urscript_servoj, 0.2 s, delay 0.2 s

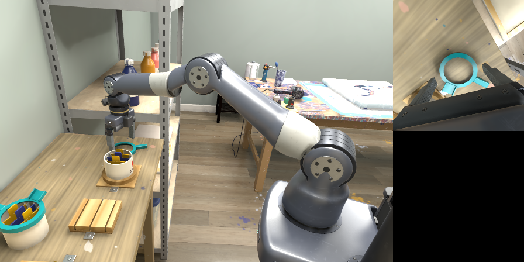R joints 6 72 30 0 79 -6, 717 -72 39, 0 0 -100, -2 -100 0, 110. Torso joints 511. Camera 194 591 536, 29 -83 -47, -93 -36 6
servoj([0.1118, 1.2504, 0.5179, 0.0042, 1.3738, -0.0971])
rq_move(0)
set_torso([0.511])

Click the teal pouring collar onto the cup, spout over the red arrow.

servoj([0.1097, 1.2757, 0.5425, -0.0022, 1.3182, -0.1022])
rq_move(93)
